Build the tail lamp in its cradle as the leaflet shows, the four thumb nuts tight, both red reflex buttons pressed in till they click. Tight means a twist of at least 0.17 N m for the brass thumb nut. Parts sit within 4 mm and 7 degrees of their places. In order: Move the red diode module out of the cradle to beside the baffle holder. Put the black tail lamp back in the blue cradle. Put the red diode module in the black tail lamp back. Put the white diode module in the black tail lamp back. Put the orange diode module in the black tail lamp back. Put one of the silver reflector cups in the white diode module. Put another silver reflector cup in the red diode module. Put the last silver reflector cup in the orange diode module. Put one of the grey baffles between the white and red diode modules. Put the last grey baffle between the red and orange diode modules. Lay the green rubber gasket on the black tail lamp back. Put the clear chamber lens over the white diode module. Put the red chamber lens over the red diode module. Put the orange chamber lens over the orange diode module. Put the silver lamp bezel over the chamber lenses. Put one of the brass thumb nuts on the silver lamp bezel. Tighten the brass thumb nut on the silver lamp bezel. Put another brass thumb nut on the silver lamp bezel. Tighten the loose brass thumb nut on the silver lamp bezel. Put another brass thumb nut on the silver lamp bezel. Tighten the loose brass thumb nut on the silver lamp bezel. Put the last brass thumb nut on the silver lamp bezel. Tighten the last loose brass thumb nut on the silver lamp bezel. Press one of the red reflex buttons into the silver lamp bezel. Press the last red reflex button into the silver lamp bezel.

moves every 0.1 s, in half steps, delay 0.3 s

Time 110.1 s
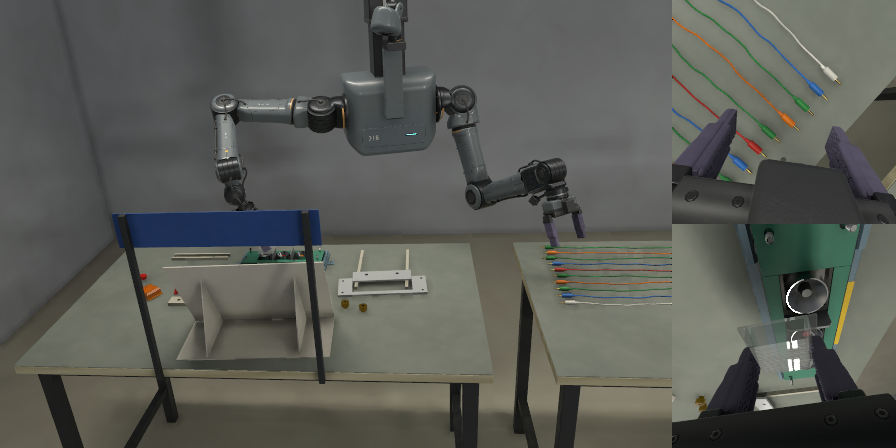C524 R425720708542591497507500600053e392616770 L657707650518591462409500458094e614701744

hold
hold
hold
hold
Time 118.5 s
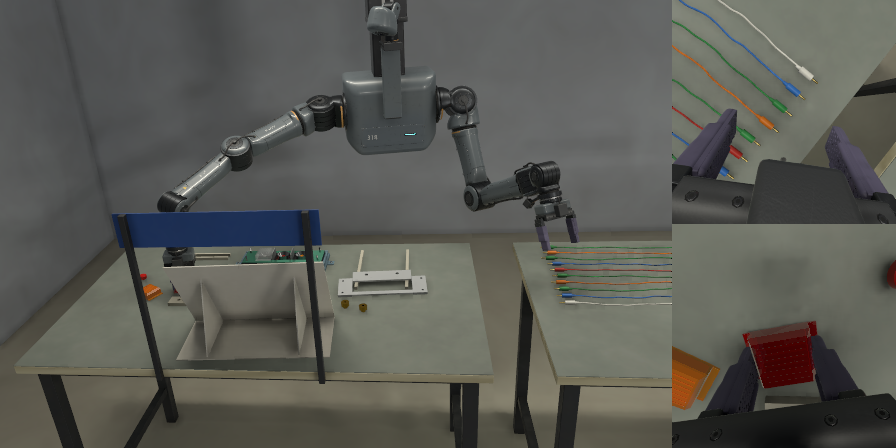C524 R356737678500600500599500510053e404640727 L652707645516591461407500462094e612701740

R567462530501468497500
R580478535501462497500
R597490543502454499500
R614498551502446499500
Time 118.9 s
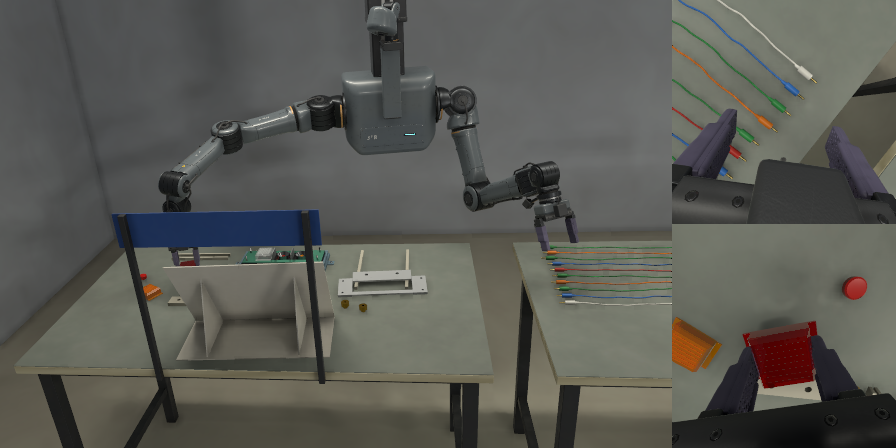C524 R365723682500600500597500526053e395630745 L651707645516591461407500462094e612701740

R622500553501442497500
R622500553501440497500
R623502555501440497500
R625502554501440497500
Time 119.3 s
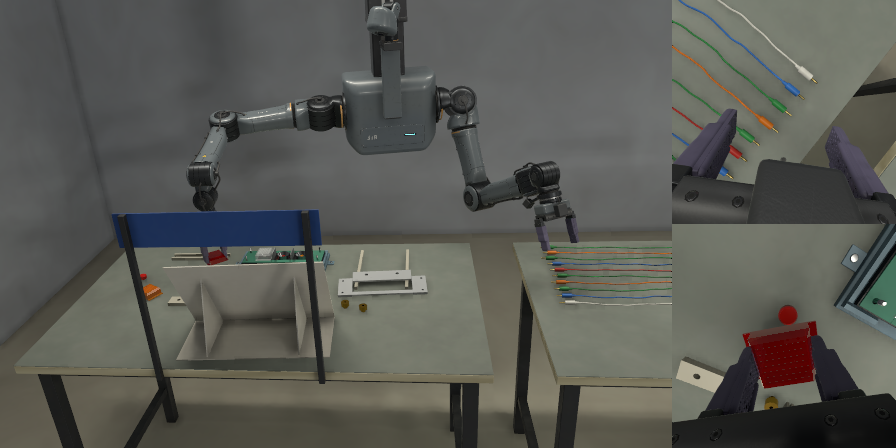C524 R389721692499600500579500561053e392625760 L651707645516591461407500462094e612701740

R624502553501442497500
R619502552501442497500
R610510550501446497500
R592518541499456498500
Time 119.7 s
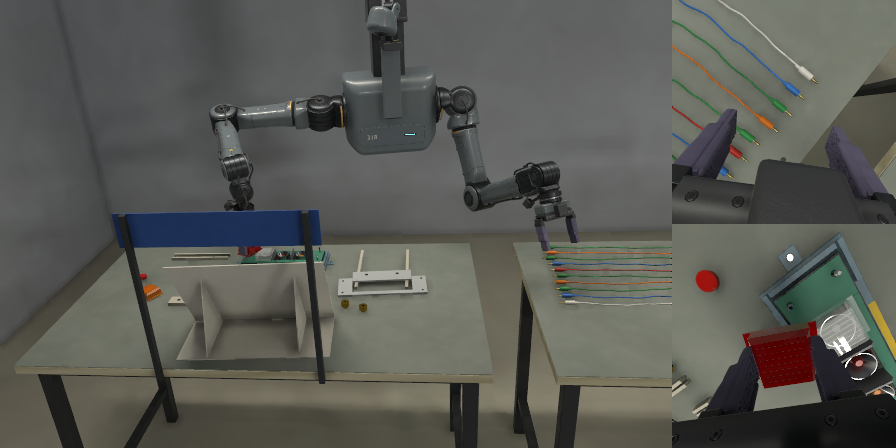C524 R416721704500600500544500590053e391623766 L651707645516591461407500462094e612701740

R555528523500474500500
R519532507
R502520499
hold
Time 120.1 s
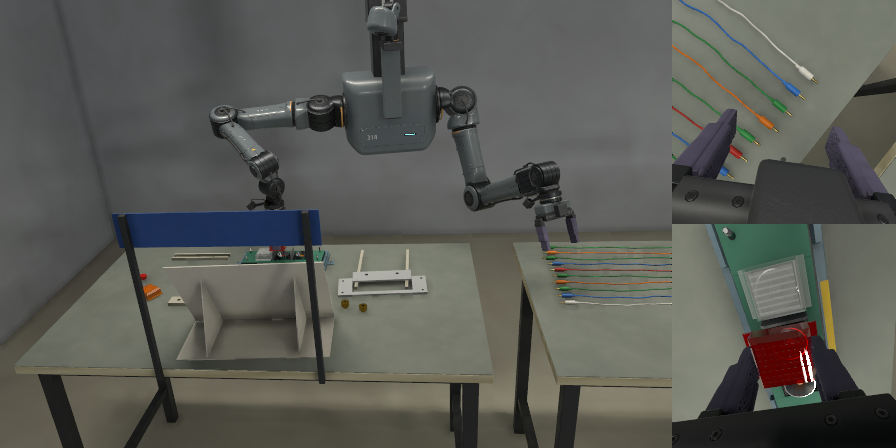C524 R436725712500600500513500599053e392625762 L651707645516591461407500462094e612701740

hold
hold
R500502500
R500506500
R501510502
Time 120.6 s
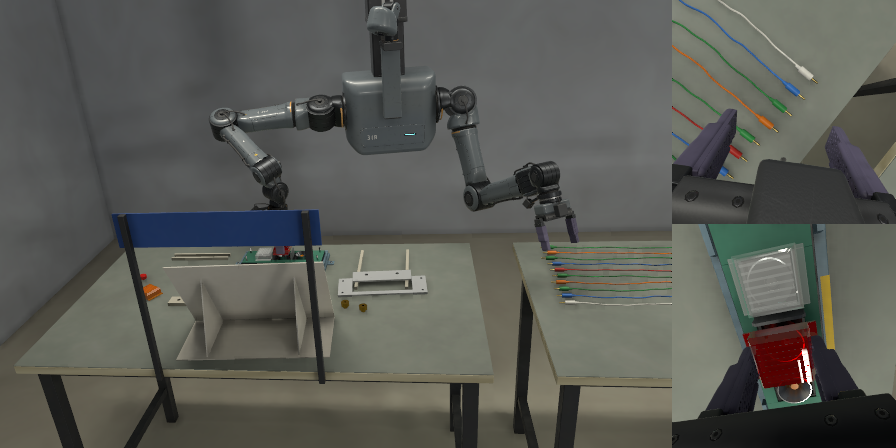C524 R436727712500600500513500599053e392626761 L651707645516591461407500462094e612701740

R501510502
R500510500
R499510498
R497510499
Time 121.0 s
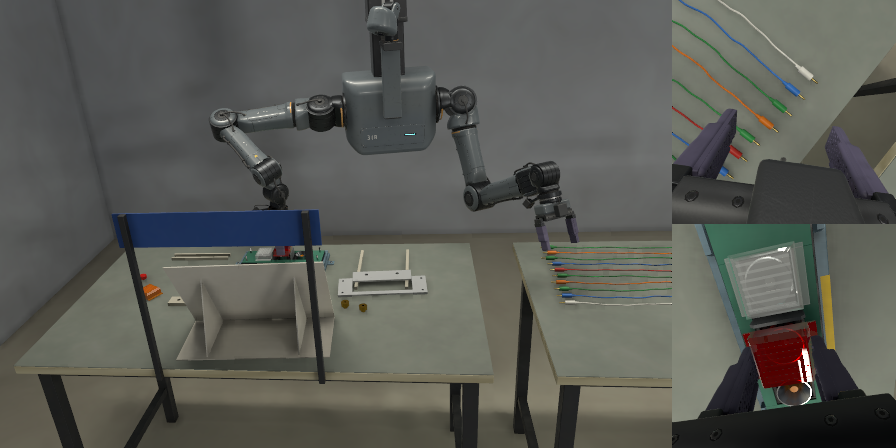C524 R436729713500600500513500599053e392626760 L651707645516591461407500462094e612701740

R498510501
R501510502
R501510502
R500508500500500500514
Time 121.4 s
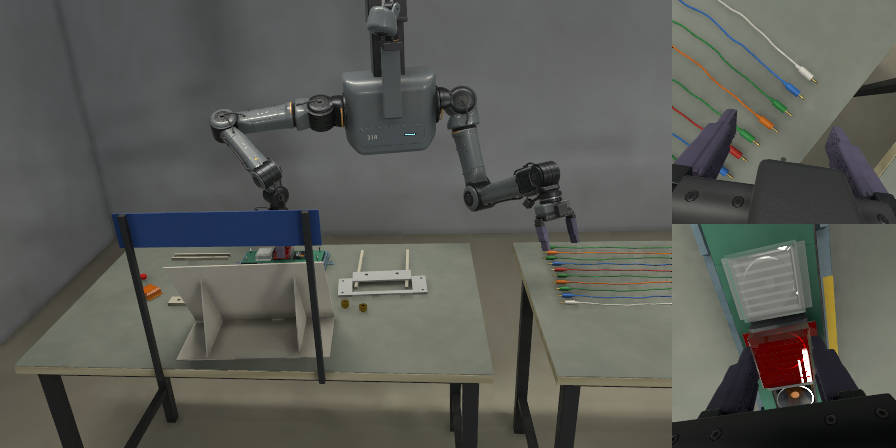C524 R436732713500600500513500599053e392627760 L651707645516591461407500462094e612701740

R500502500500500500509
hold
hold
hold
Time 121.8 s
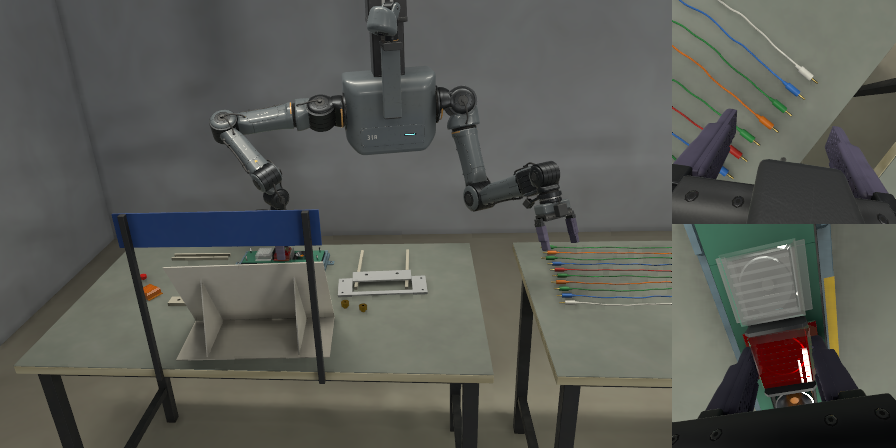C524 R436733713500600500513500599053e392628759 L651707645516591461407500462094e612701740

hold
hold
hold
hold
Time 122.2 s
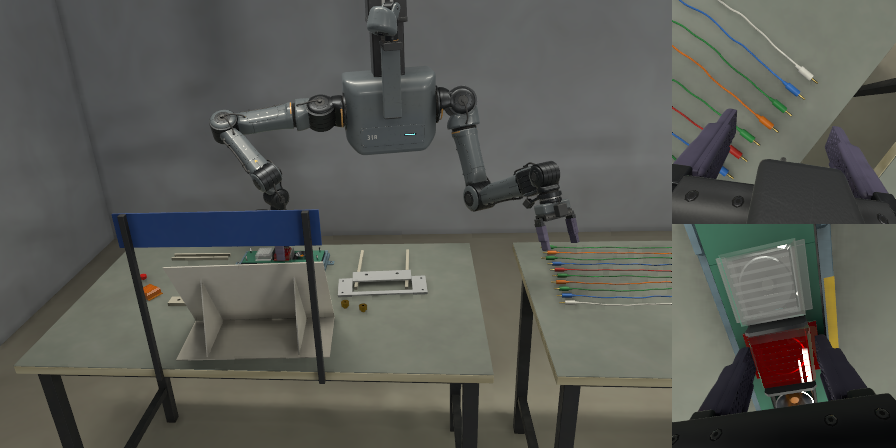C524 R436733713500600500513500599062e392628759 L651707645516591461407500462094e612701740

hold
R500486500
R496470497500498500500
R479454492498494501500
R455446484497488504518
R421464473494478505500
R395490463491470509500
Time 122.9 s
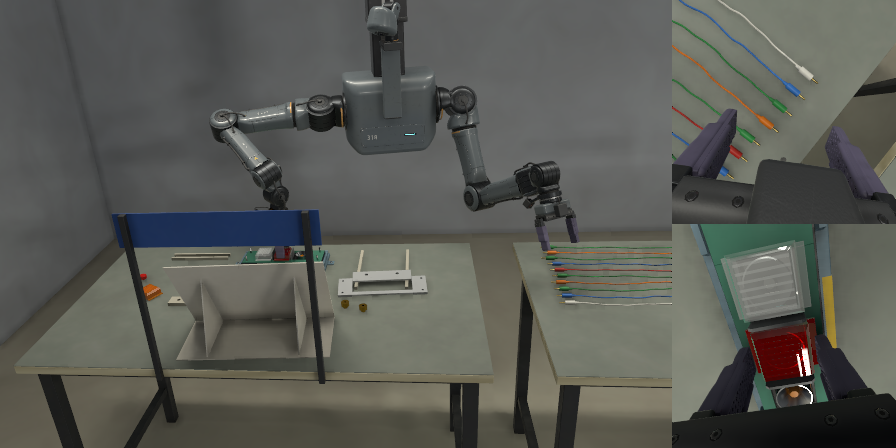C524 R435728712500600500512500599062e391625762 L651707645516591461407500462094e612701740

R384500459490466511500e498488534
R383500457490466511500e500492529
R381500458490468511500e500494520
R380500461491468513500e500498509
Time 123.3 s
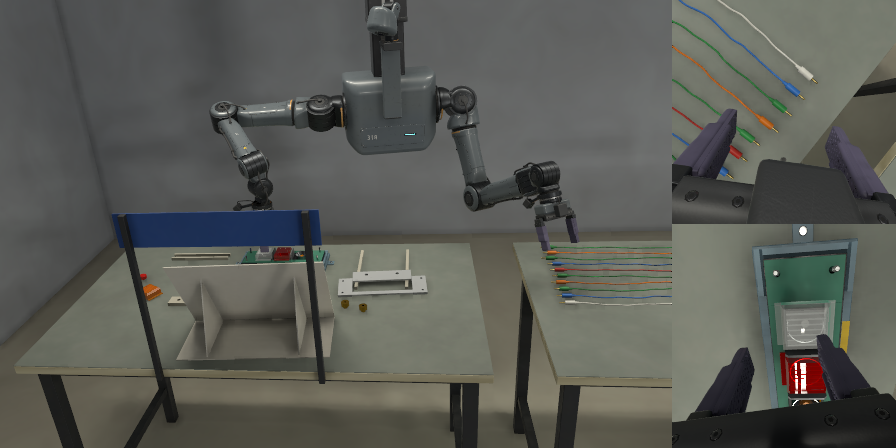C524 R416722706495600494493506600080e391621770 L651707645516591461407500462094e612701740

R379500459492466515500
R382500456492466515500
R383500457492468517500
R381498458491468518500
